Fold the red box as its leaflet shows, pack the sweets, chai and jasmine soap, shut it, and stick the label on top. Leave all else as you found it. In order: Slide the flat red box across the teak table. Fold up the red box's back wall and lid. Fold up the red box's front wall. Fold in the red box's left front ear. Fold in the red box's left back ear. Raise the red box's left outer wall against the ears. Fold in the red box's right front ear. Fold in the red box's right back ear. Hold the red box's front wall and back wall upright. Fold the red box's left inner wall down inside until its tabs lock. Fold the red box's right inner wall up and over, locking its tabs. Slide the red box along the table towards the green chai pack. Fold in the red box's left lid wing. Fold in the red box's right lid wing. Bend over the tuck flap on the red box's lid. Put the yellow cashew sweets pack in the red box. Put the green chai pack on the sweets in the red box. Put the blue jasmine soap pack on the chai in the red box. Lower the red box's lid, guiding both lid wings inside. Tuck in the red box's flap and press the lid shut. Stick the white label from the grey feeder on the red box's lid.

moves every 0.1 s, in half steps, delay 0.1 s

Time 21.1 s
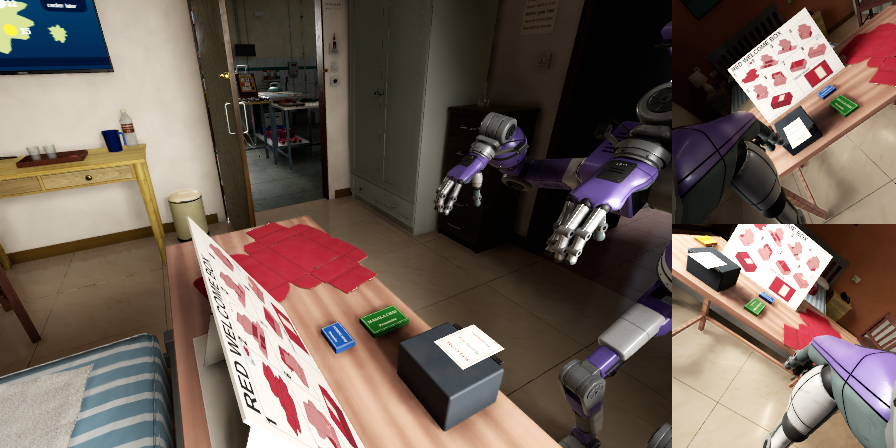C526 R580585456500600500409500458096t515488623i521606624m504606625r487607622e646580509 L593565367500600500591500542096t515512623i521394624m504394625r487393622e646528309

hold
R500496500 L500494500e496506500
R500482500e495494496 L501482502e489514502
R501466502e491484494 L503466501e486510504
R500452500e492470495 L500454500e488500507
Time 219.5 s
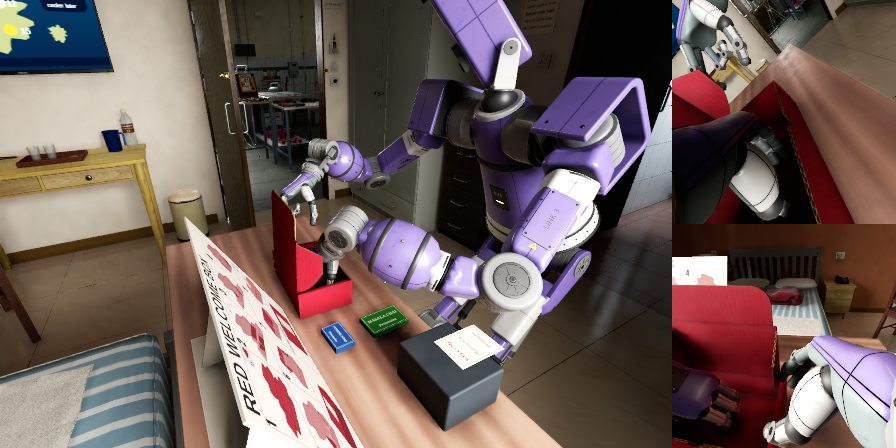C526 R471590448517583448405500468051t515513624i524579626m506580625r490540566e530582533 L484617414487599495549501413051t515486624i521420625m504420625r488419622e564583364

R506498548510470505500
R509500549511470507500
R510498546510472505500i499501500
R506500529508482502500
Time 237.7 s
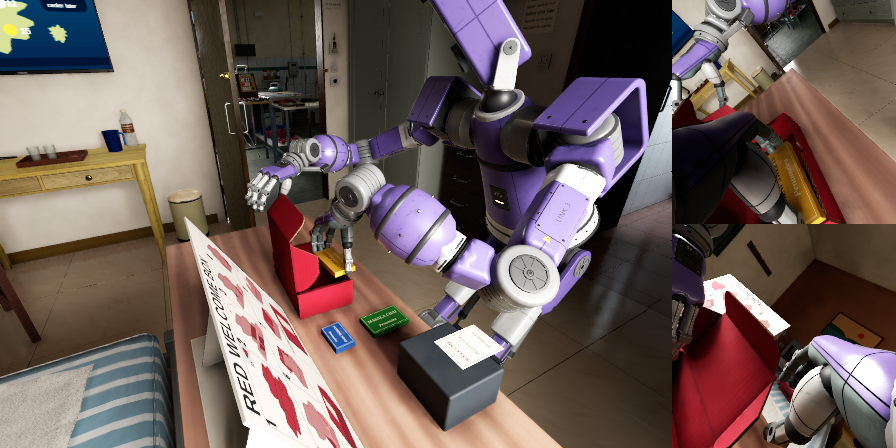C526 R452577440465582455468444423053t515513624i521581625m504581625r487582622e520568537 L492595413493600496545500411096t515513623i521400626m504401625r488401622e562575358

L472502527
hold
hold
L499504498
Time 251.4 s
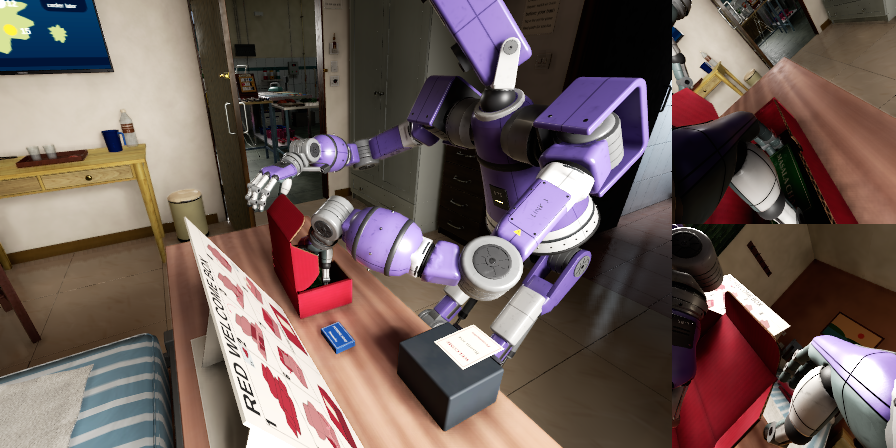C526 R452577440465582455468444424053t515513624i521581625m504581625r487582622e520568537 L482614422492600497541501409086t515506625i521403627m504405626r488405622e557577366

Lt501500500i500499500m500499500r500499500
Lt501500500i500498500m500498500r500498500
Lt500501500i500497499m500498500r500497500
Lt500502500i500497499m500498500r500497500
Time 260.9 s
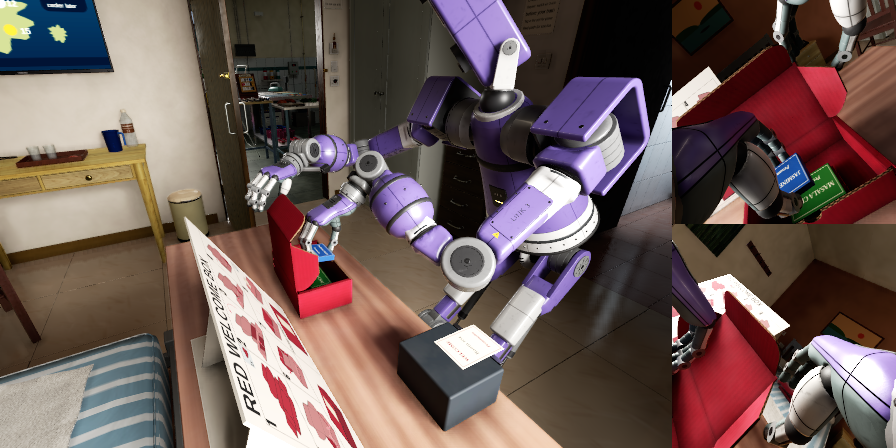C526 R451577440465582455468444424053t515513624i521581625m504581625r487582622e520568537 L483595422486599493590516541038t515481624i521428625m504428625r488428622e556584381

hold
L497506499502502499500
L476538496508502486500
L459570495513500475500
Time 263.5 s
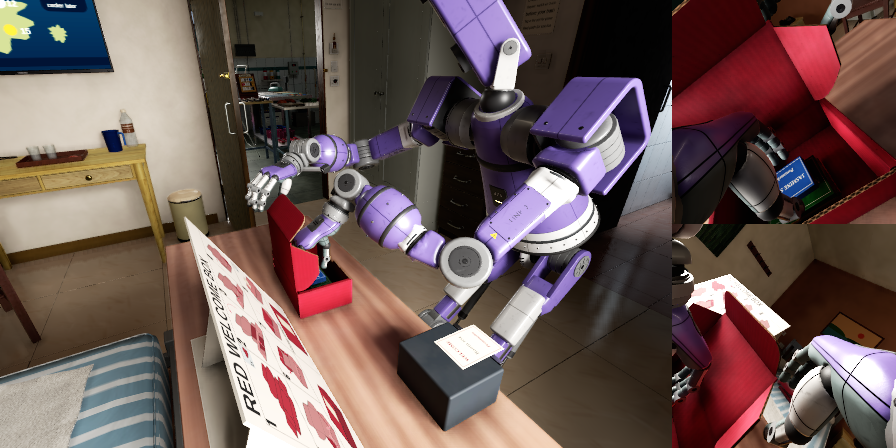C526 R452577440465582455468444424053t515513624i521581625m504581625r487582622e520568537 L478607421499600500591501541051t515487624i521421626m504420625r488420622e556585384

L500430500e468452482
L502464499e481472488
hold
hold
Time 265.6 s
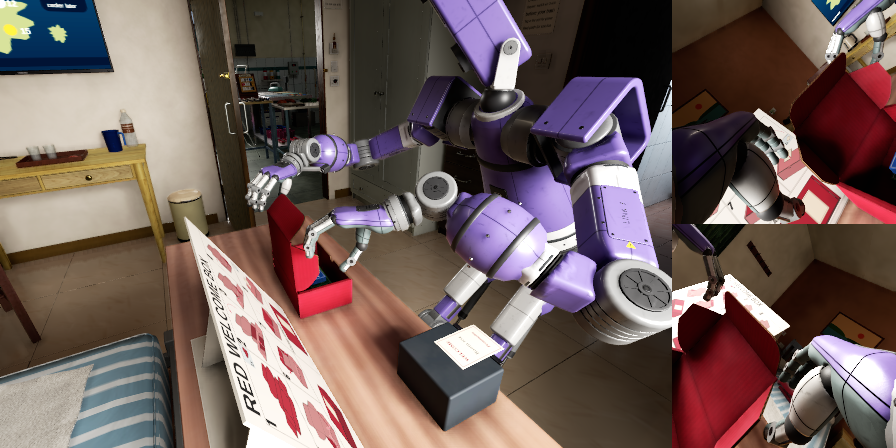C526 R452577440465582455468444424053t515513624i521581625m504581625r487582622e520568537 L488578383448585491585551486053t515487624i521419626m504419625r488418622e589572338

L445496513491518513500
hold
hold
hold
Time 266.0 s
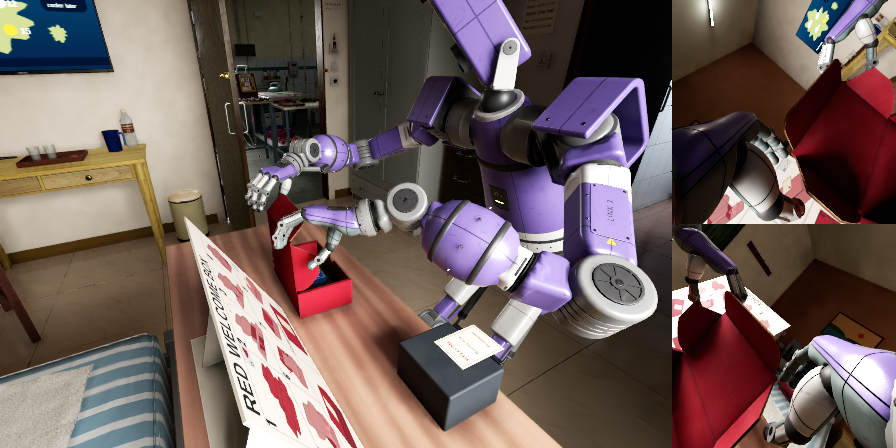C526 R452577440465582455468444423053t515513624i521581625m504581625r487582622e520568537 L476577386440579494577557471053t515487624i521419626m504419625r488418622e583571339

L498500501
R501502497 L498502504
R507506489501502506500 L495506515
R515510479504506510500 L493510526
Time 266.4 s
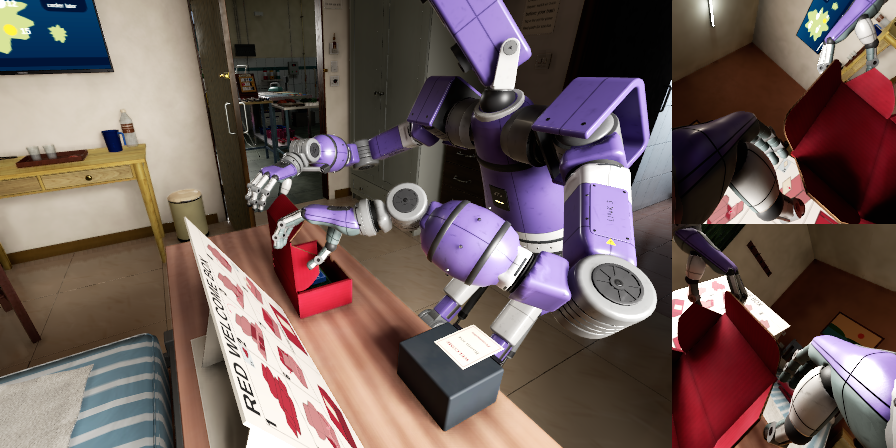C526 R452577440465582455468444424053t515513624i521581625m504581625r487582622e520568537 L476577386439579494577557472053t515487624i521419626m504419625r488418622e583572340

R520512476503508512500 L491512531500502500500
R518510477503508512500 L492512533e482508516
R517508478t501500500 L493510530
R513506480 L494506525
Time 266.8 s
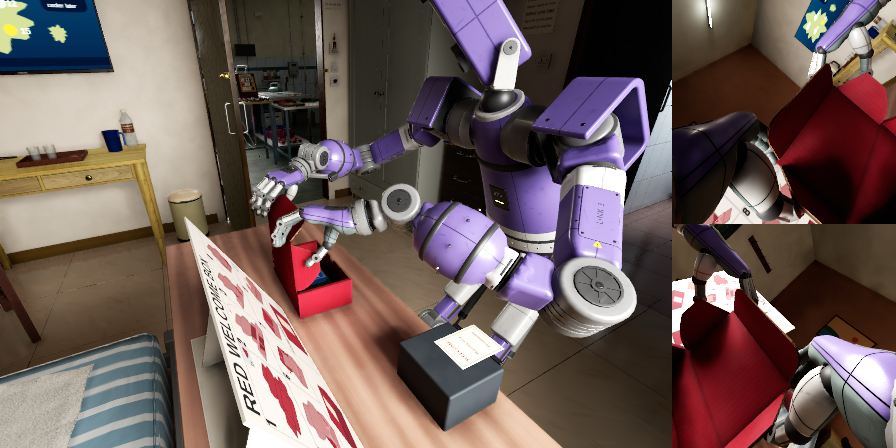C526 R455580436457580458469443424053t514513624i521581625m504581625r487582622e522573534 L474579392440579495577557471054t515488624i521419626m504419625r488418622e580574343

R513506483t501500500 L495506522
R513506483 L495506522
R509506487 L497506514
R504506495t502501500 L500506507i501500500
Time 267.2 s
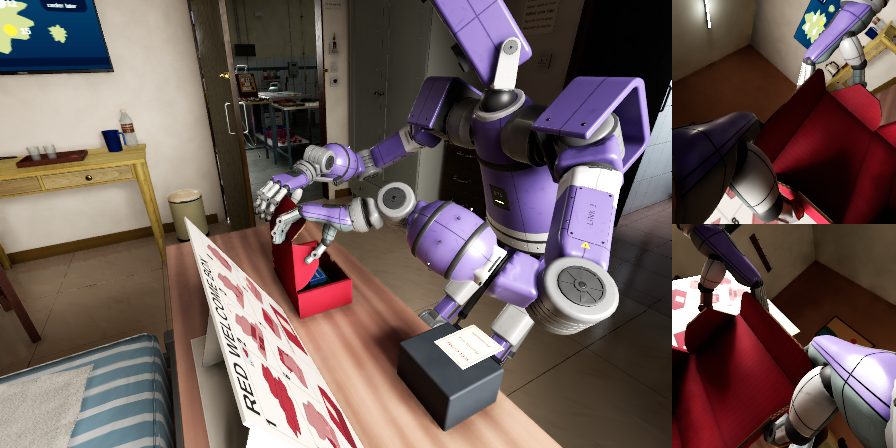C526 R457580432455580459469443424054t514512624i521581625m504581625r487582622e522576532 L473580397439579494577557471055t514489624i521419626m504419625r488418622e577576346

R502504499t503501500 Lt502499500
R503506501 L502506503
R508508502498494501500 L508510505502506503500t503499501
R513510506494488501500t504500500 L513514506503512505500
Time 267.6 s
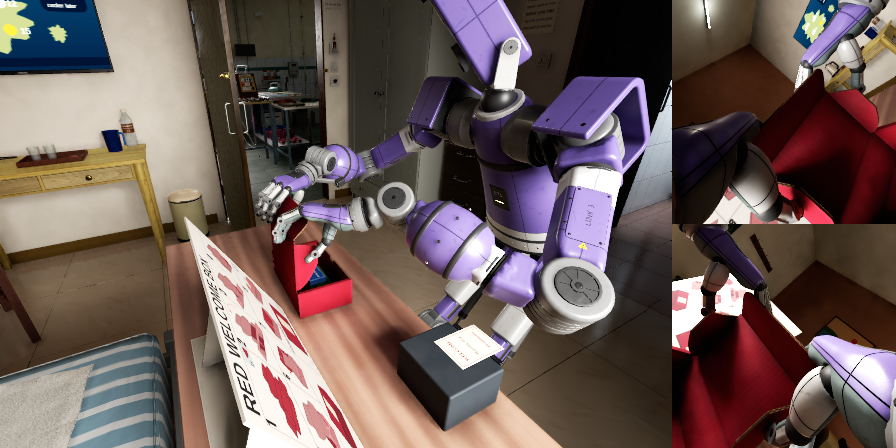C526 R458581432455580459469443424053t513512624i521581625m504581625r487582622e522577531 L474581398439579494577557471054t513488624i521419626m504419625r488418622e577576346

R517512508492486503500 L517514508503514505500t504499501
R517514508494486501500 L517514508503514505500t504499500
R518514505496484500500t504500501 L517516508503516505500
R516514507496482500500 L516516507502518503500
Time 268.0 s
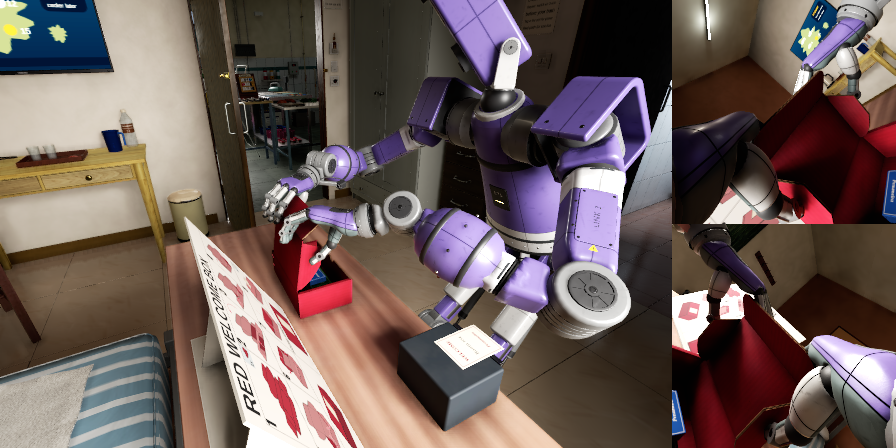C526 R462583433458577452477440423053t514513624i521581625m504581625r487582622e524573537 L477582399436577501572560465054t514488625i521418626m504419625r488418622e582577344

R516516507497482499500 L514516508501518502500
R511514507497484499500 L511516507501518502500
R510516505500484500500e498488508 L511518507502516499500
R510516505500484500500e499496503 L513516506502516499500i499501500
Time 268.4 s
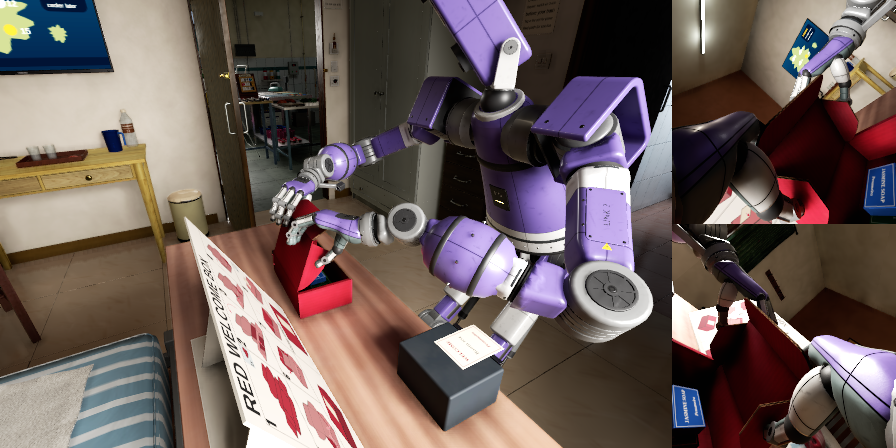C526 R465585434464576446486439422054t515512625i521581625m504581625r487582622e524567541 L480585401436576510566562457054t515488624i521418626m504419625r488418622e585574341

R512516504502484499500 L513516506499516498500t503499500
R514516503502484499500 L511516507499516498500
R513516501502486499500 L510518505499514498500
R511518503502488499500 L509518506499512498500
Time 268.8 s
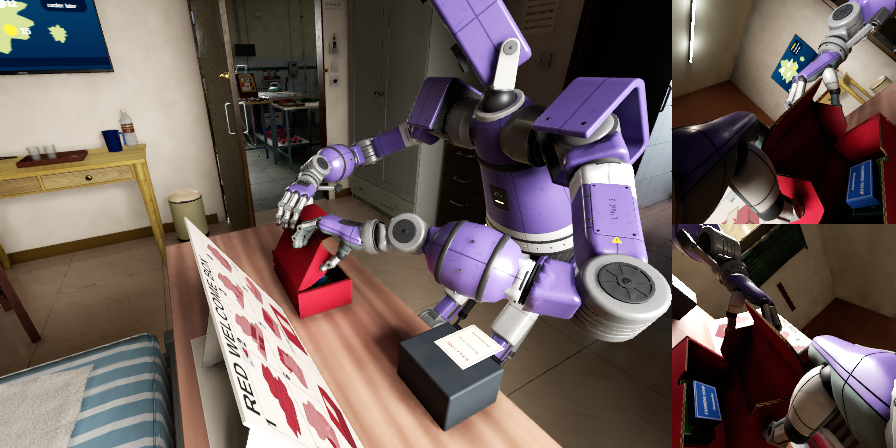C526 R468588435470577444494439421054t516512625i521581625m504581625r487582622e524567541 L482588402438577516562561451054t515488624i520418626m504419625r488418622e586570337

R511516503503490501500 L509518506498512497500
R511516503504490500500t502501499 L509516506497510495500i501500500
R510512501512492500500 L507514507493508493500t503499500
R510510496517492501500 L505510508488508489500
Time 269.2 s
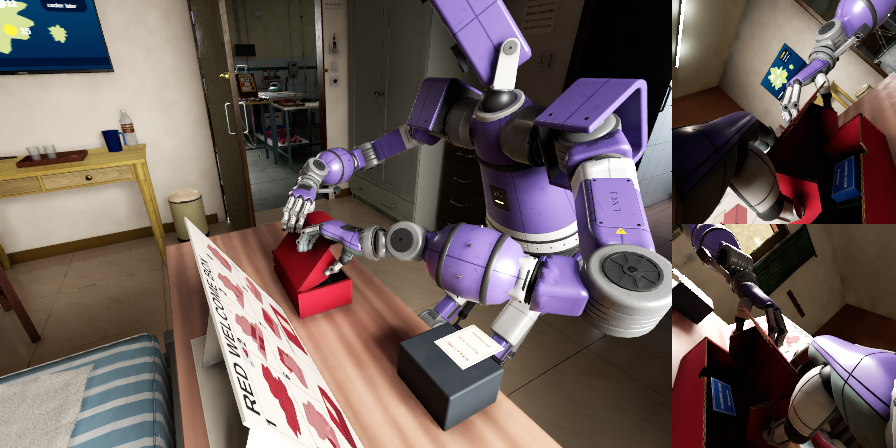C526 R470592436475578443502441419055t516511625i521581625m504581625r487582622e525570540 L484592404441578520558559444054t515488624i520418626m504419625r488418622e586565335

R510508496520494502500t502503500 L504508510486508485500
R509508499522494501500 L505508511485506483500
R513510501523498500500t501505500 L509512511484502482500t501498500i501501500
R514512503522500501500 L513512509483500485500t500497500
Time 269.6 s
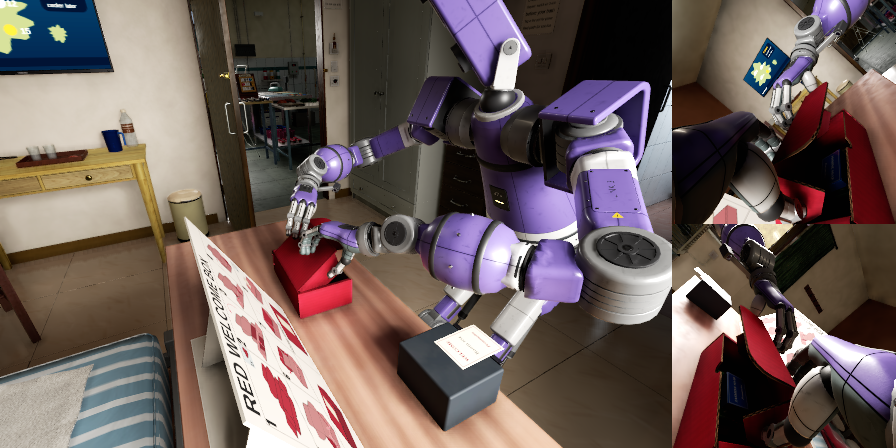C526 R472594436477585452506452412056t516510624i520581625m504581625r487582622e522567540 L486594405449585516560548436056t517490624i521419625m504419625r488418622e581557334

R511510503514502500500t500505500i501501501 L510510508489500490500
Lt500496500
L502502503499500498500
Rt501505500 L501500502499500498500t500495500
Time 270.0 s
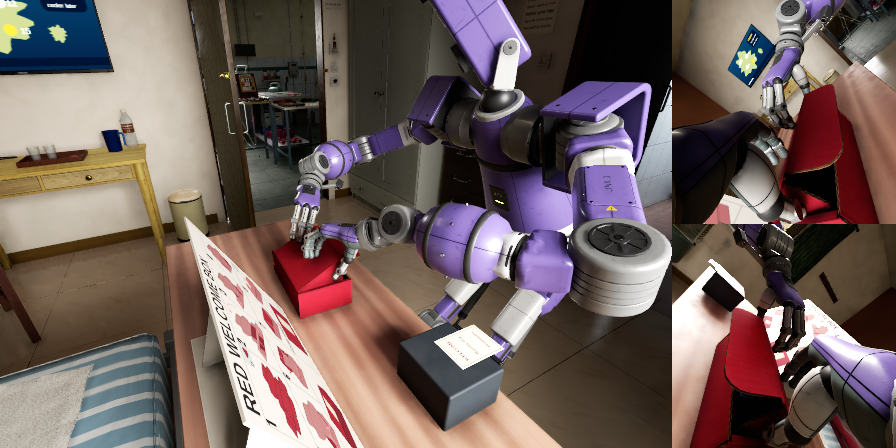C526 R474596437477589461506462408055t516511624i521582626m504581625r487582622e520564540 L488596406455589509563539433056t516490625i521418625m504419625r488418622e579555334

Rt500505500i501500500
L499500503t500494499
R494496499t500502500i501503499m500503500r500503500 L498494501
R465476505t500496500i501510499m500509500r500509500 L494464483i501502500e498460489
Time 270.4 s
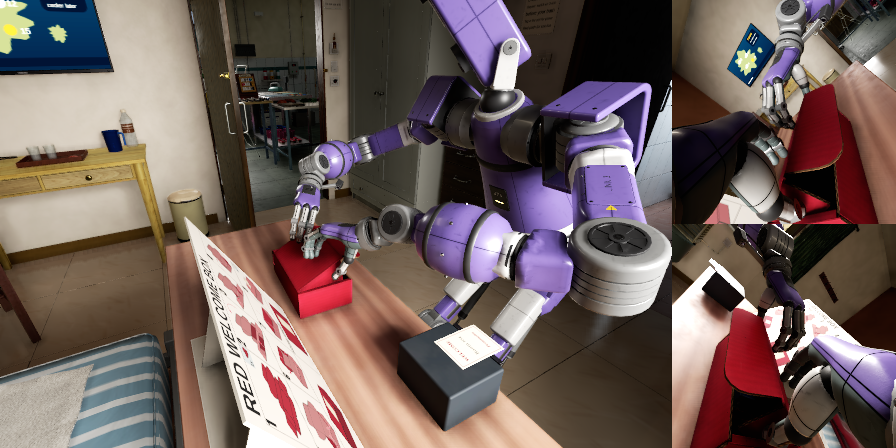C526 R474596437477589461506462408055t515511624i521582626m504581625r487582622e520564540 L488596405455589509563539433056t516489624i521418625m504419625r488418622e579555334

R433456509503498501500t500488500i501517499m500514500r500514500 L487432464499498498500
R417460500509492499500t500486500m500512500r500511500 L484418463500494496500i501503500
R426478483514486496500i499505500r500506500 L485428479499488491500t499501501i500501500
R439498470522480493500t500496500i499499501m500502500 L487440494499480484500t499503501i499499500
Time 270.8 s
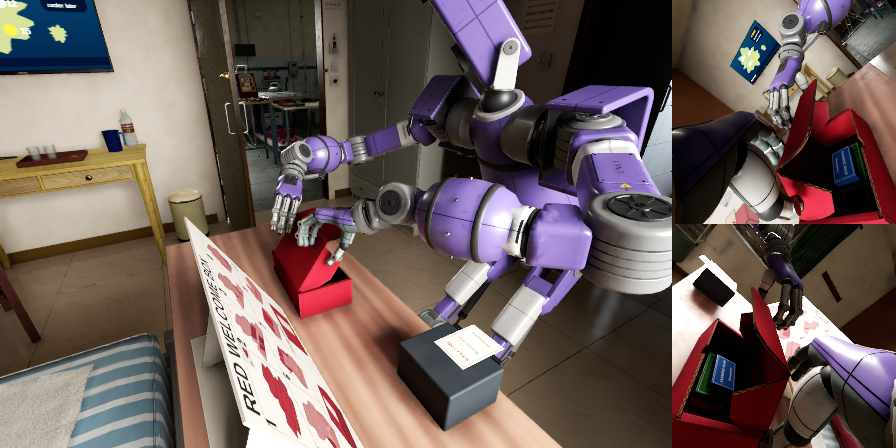C526 R461589437479591464510465407082t515499625i522598625m504595625r487596622e515564534 L485583400457590508566537435050t516484624i522420625m504419625r488418622e579545332

R449506464526476493500 L489450502500474481500
R454512460529476494500 L493458507499472479500t500502500
R458516456531476493500 L493460511498470478500
R477530448531478493500 L494466513499470479500e458460524
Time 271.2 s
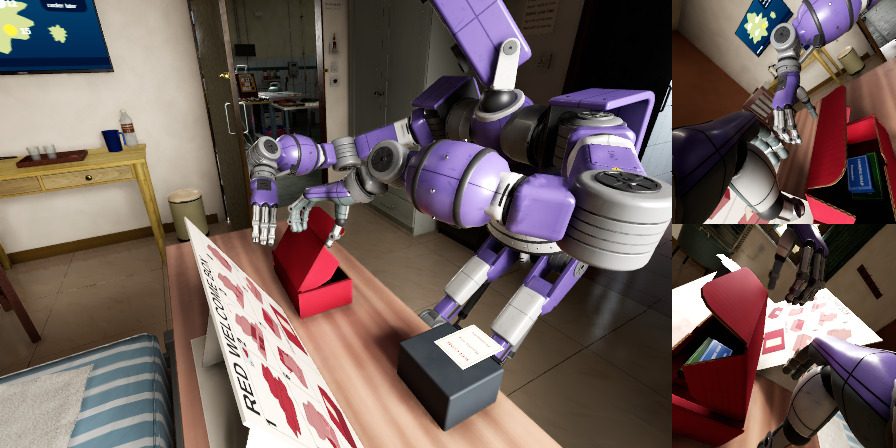C526 R451591430490597479524482405084t515497625i521597626m504596625r487597622e502562512 L484573400469595500581527448053t515487625i521419625m504419625r488418622e573539334

R499546442528480492500 L493468516499468479500
R520564445524486492500 L495478518502468480500
R532572457519490493500 L495484522503466482500
R535560480513494494500e504516481 L495492527505466485500
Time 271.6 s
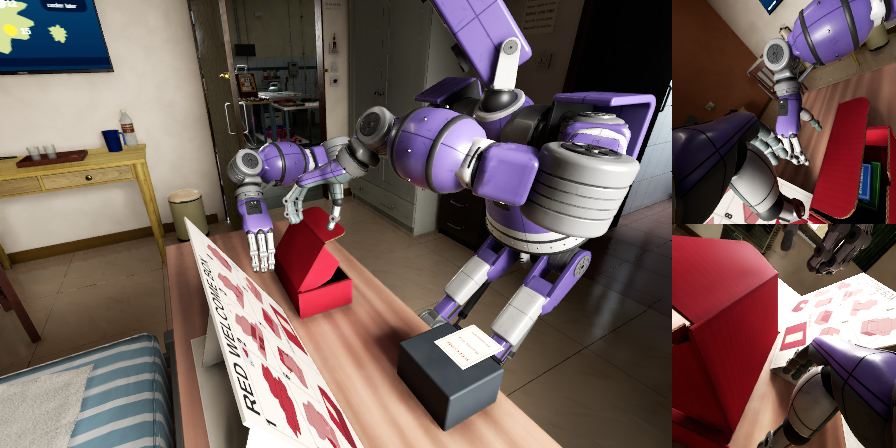C526 R452602419498600496536497407084t515497625i521596626m504596625r487597622e497557490 L483568403484599496594513469054t515488624i521419625m504419625r488418622e564531340

R531538500 L495498529504466488500
R519520507 L496500531503464486500
R508506505 L496500531505466485500
L495502529506466487500
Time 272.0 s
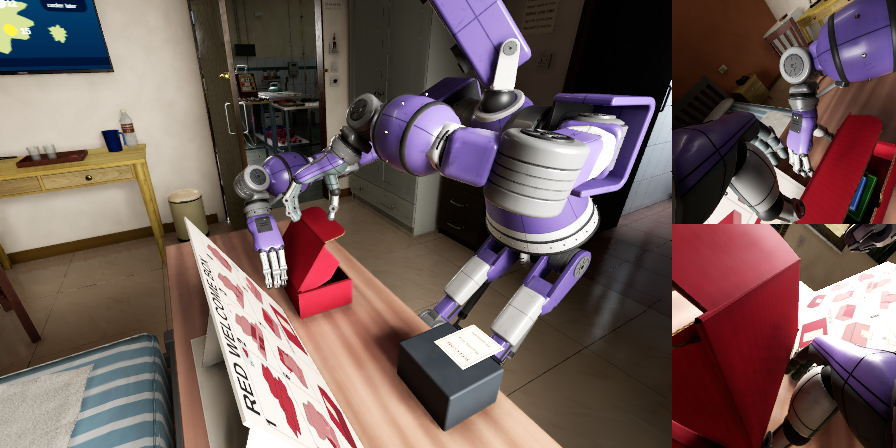C526 R457609419499600500538500407084t515497625i521596626m504596625r487597622e498561489 L483567409496600496600504494054t515488624i521419625m504419625r488418622e555529347

L496504528506464487500e465488543
L496502528504464488500e468484543
L495502529504466488500
Ri500500499 L495504529505466485500
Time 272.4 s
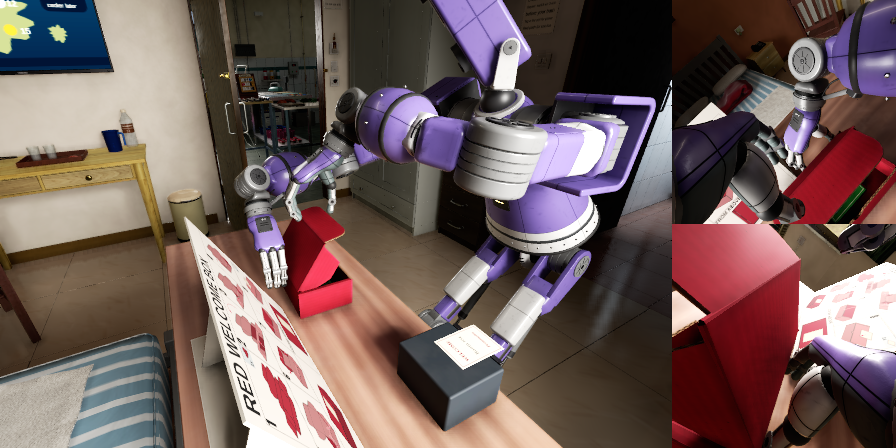C526 R457609419500600500538500407084t515497625i521596626m504596625r487597622e498561489 L482567415505600500598495519054t515488624i521419625m504419625r488418622e548526356

L496504528506466487500
Ri501500499 L499500517503478493500
L500500507501492497500
Ri500501500 L500500500
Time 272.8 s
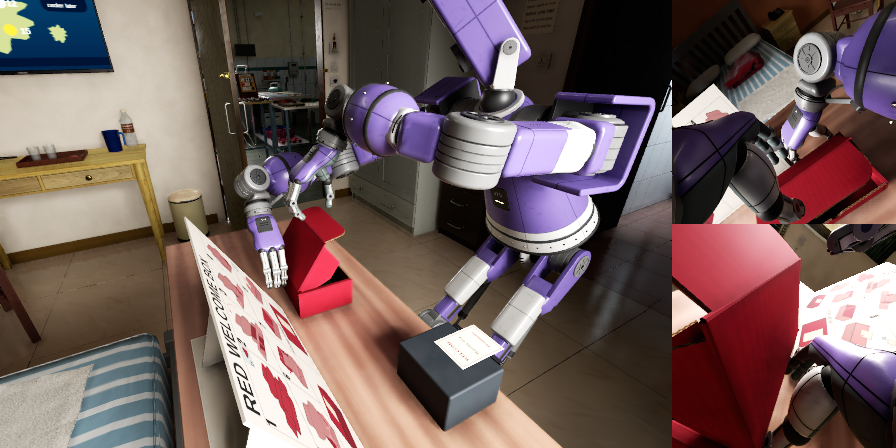C526 R457609419500600500538500407084t515497625i521596625m504596625r487597622e498561489 L482568420512599505592487537054t515488624i521419625m504419625r488418622e543525365

Ri500501501
L500502500t500497500i500503500m500503500r500503500
L500510500t500495500i500505500m500505500r500505500
L500522500501500497500t500495500i500505500m500505500r500505500
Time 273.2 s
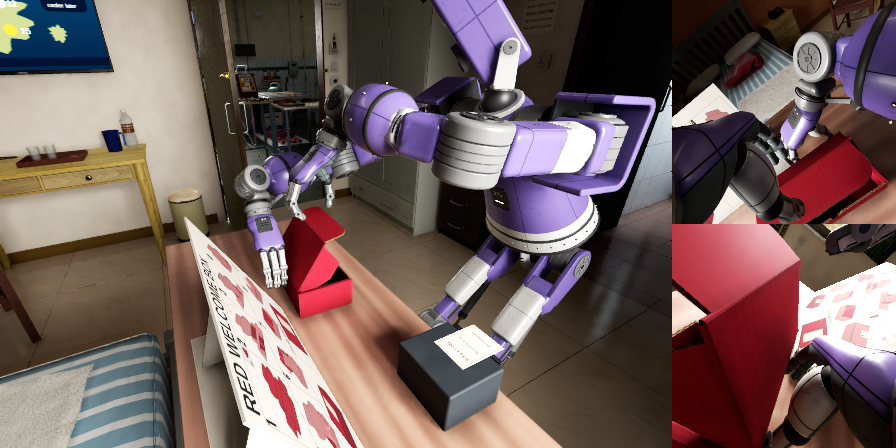C526 R457609419500600500538500407084t515497625i521597626m504596625r487597622e498561489 L482568420513599505592486537051t515487624i521420625m504421625r488419622e543525365

R503500501 L500528500t500499500i500501500m500501500r500504500
L500528500501500497500t500495500i500503500m500501500
R503500501500498500500 L500528500501500497500t500499500i500502500
L500526500t500497500m500502500
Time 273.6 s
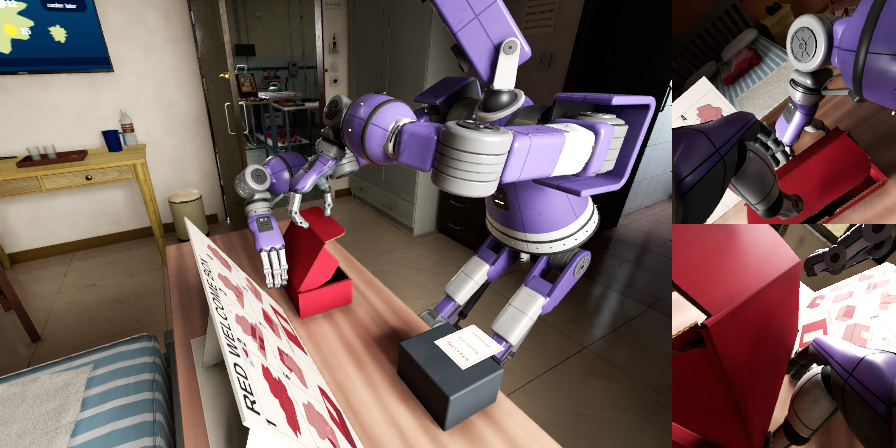C526 R458609419500600500538500407084t515497625i521597626m504596625r487597622e498561490 L482574420515599506592484537043t515482625i521424625m504424625r488424622e542528365

L500520500499500503500t499500500m500501500
L500514500496500509500
L499512498495498515500e505496492
Ri502500500 L500512500495500515500t500499500e505496492
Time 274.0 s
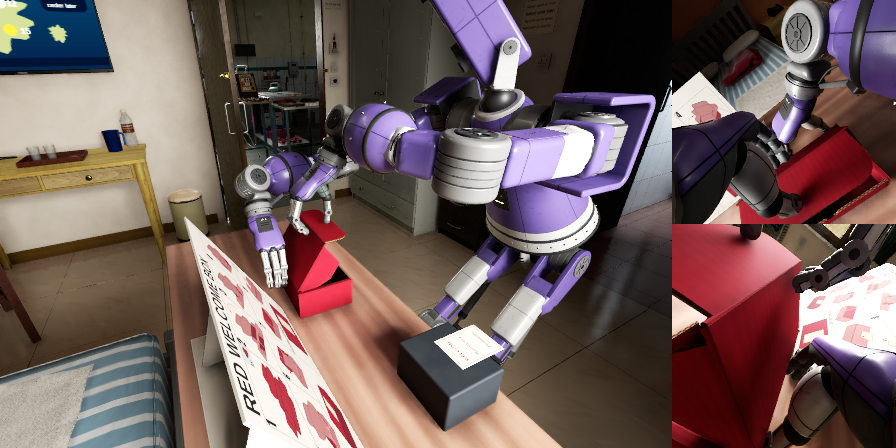C526 R458609419500600500538500408084t515497625i520596626m504596625r487597622e498561490 L482578420511599504592488537042t515482625i521425625m504425625r488424622e542531365

Ri502500499 L499512498494500513500e502504496
L497514499495500510500e501510497
L496512498496500509500e501506497
L496512498496500509500t501497499
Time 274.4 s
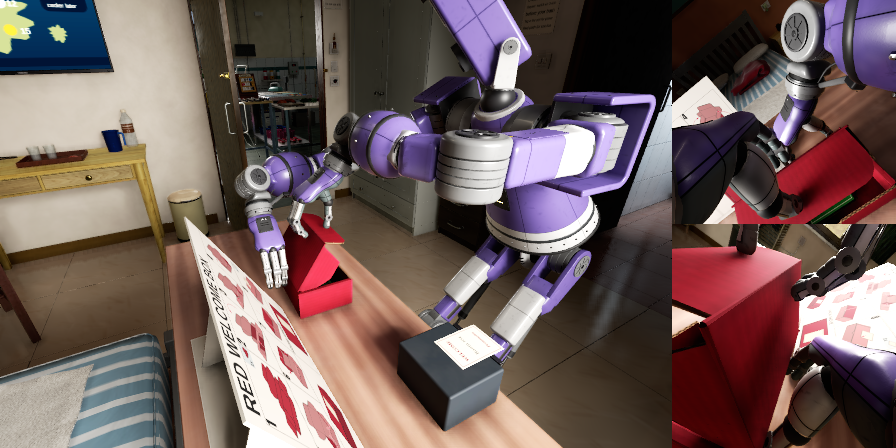C526 R458609419500600500538500408084t515497625i521595625m504596625r487597622e498561489 L481580420502600501593497538043t514484625i521425625m504425625r488424622e543531364

L495512496496500509500
Ri502502500 L493516497497500507500t501495499
L493516497497500507500
L494516499497500507500t501494500
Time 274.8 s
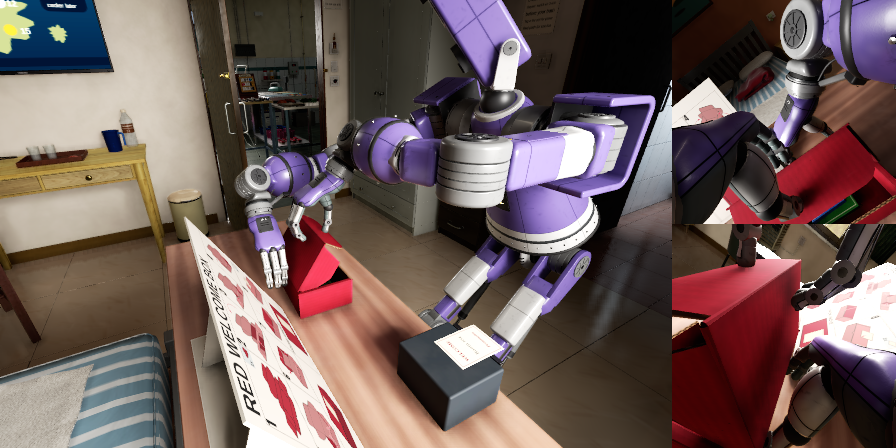C526 R458609419500600500538500408084t515497625i521596625m504596625r487597622e498561490 L480582419497600499593503538044t515484624i521425625m504425625r488424622e543532363

L502520499494500513500t501494500
L509524504490500522500t501494500
Ri502502501 L515526505489498528500t501494500
L516526507489498528500
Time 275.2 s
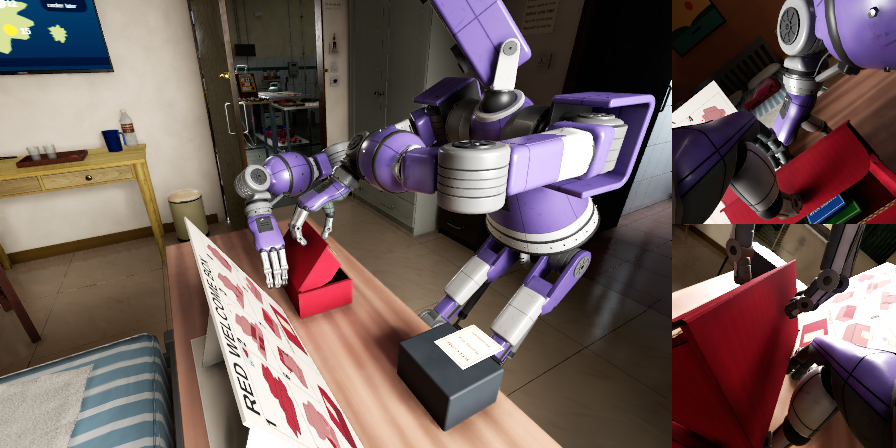C526 R458609419500600500538500408084t515497625i521596625m504596625r487597622e498561490 L481586419486599494592516537041t515482624i521425625m504425625r488424622e543534363

L516528507489500528500
L513526506488500526500t501497500e494514513
Ri502499500 L508518505492500517500e494508513
hold
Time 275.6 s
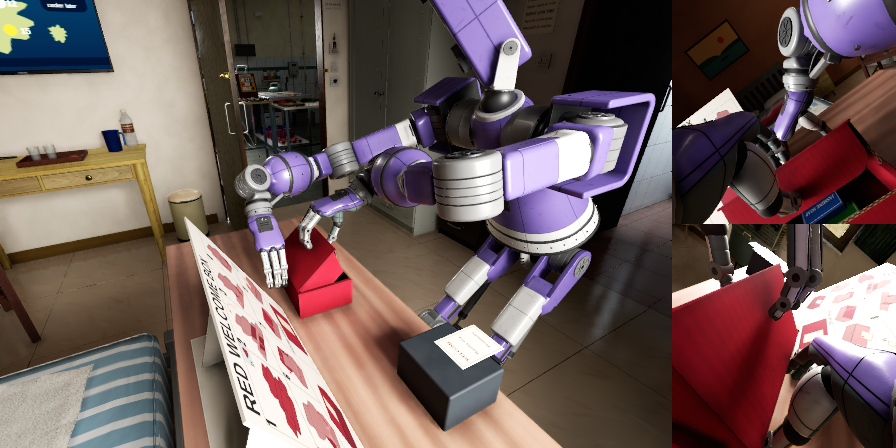C526 R458609419500600500538500408085t515497625i521598626m504596625r487597622e498561490 L483590420468594487587535536039t515480624i521425625m504425625r488424622e543538364

Ri502499499 Lt501499500
Lt502499500
L499506498t502500500
L503512501497500507500
L506518501493500516500
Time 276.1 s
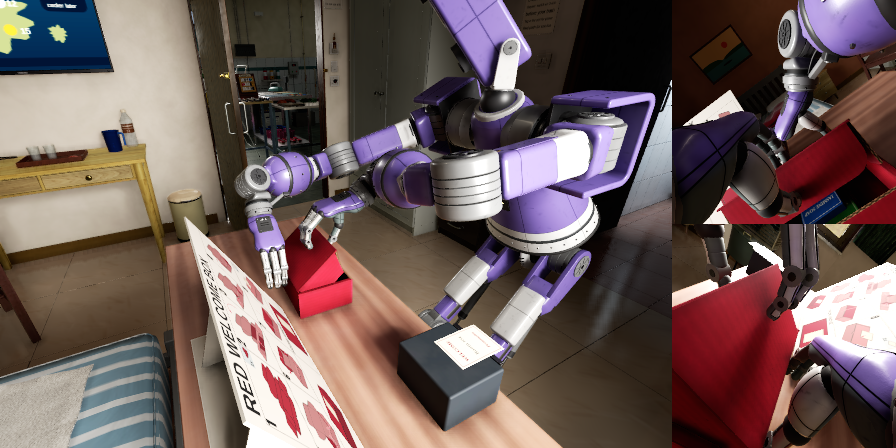C526 R458609419500600500538500408084t515497625i521595625m504596625r487597622e498561490 L483590420467593486586536535039t515480624i521425625m504425625r488424622e542539365

L507522503491500520500t501500501
L504522502493500519500
L504522502
Ri502502500 L503520501500500500500
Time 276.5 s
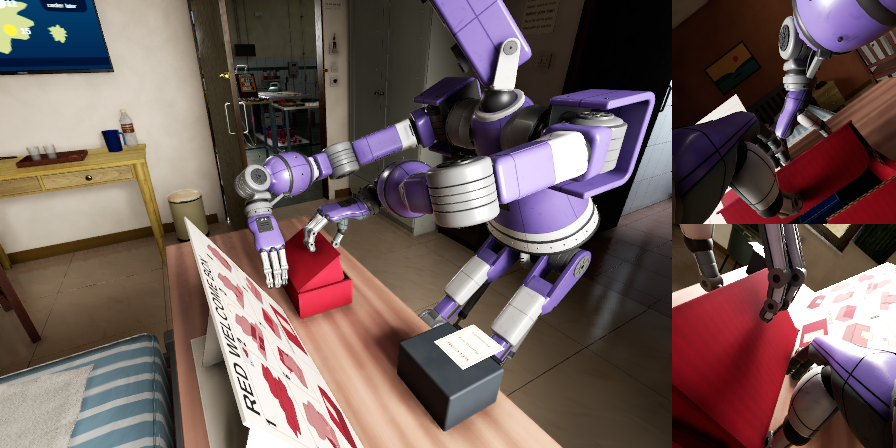C526 R458609419500600500538500407084t515497625i521596625m504596625r487597622e498561490 L484594421456588482582547533042t515482625i521425625m504425625r488424622e542542367

L500518500501500494500
L500516500503500493500t501499500
L499514498504500488500e502500496
L498512497507500481500e503492493
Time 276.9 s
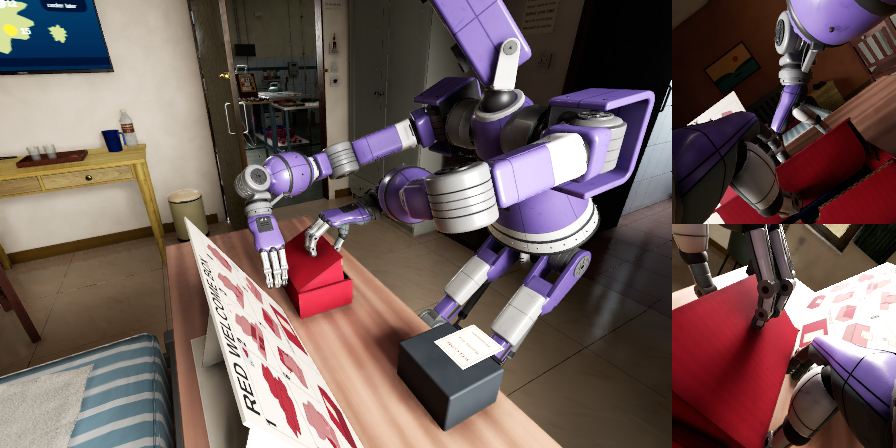C526 R458609419500600500538500408084t515497625i521596625m504596625r487597622e498561490 L485597421457589483582546533042t515482625i521425625m504425625r488424622e542544367

L495510496511498472500t501497499e504490488
L495512496514500463500t501495499i501500500m501501500e506490487
L494510494517500459500t500494499m501500500r500502500
L492506495516500462500t499491499i500502500m500501500r500505500
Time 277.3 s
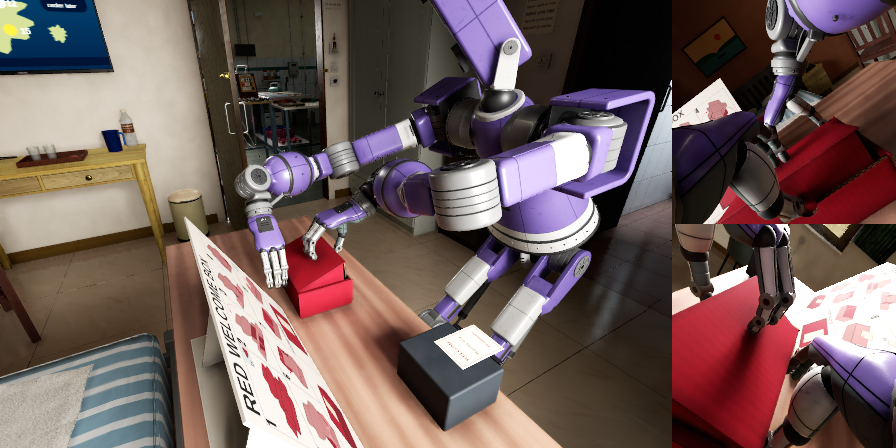C526 R458609419500600500538500407084t515497625i521597625m504596625r487597622e498561490 L485598421474596489589528536047t516486625i521426625m504424625r488424622e543542365

L496506498510500475500t499489499i499504500
L499508498504500488500t500488499m500501501
Lt500487498i500505499m500502500
Lt500486498i500506499
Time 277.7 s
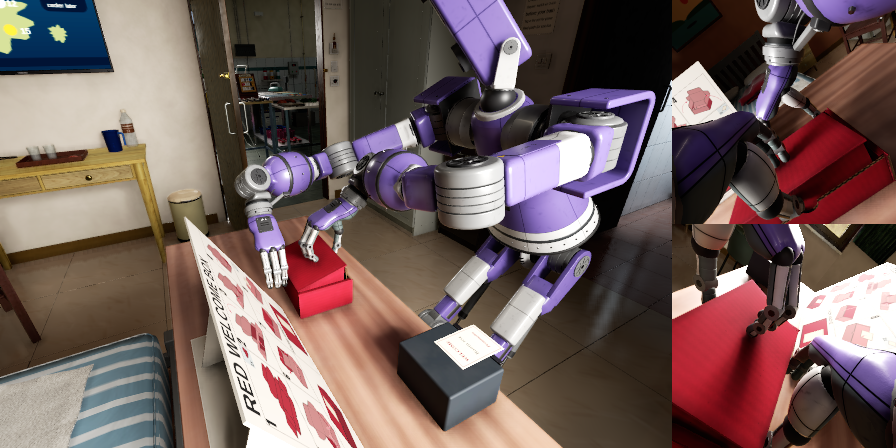C526 R458609419500600500538500407084t515497625i521596625m504596625r487597622e498561489 L485598421489599496592511537045t515485625i521426625m504424624r488429622e543541364

L499510498501500494500
L498514497505500485500
L498516497508500476500
L498520497511500469500
Ri502500501 L498522497511500469500
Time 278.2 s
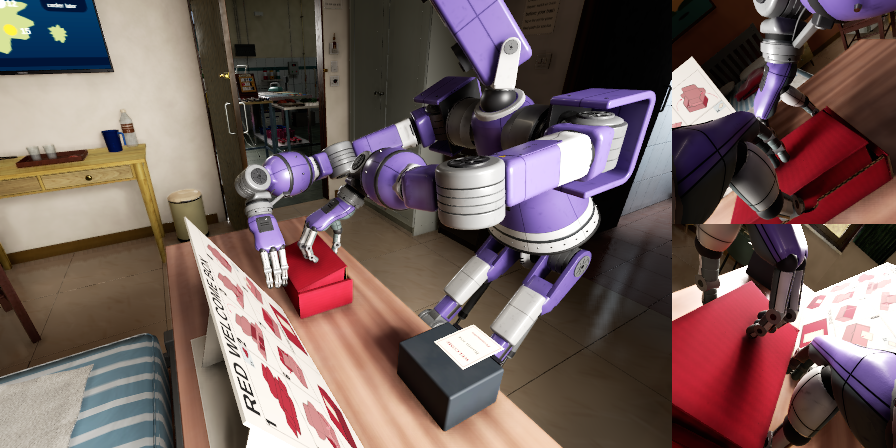C526 R458609419499600500538500407084t515497625i521596625m504596625r487597622e498561489 L485598421495600499593505537045t515486625i521426625m504425624r488429622e544541363

L501528497508500476500
L504528500
Ri501499500 L508524502t500493499i500503500m500501500r500495500e498502504
R501500502 L509520504t500508501i500495501m500498501e498502504
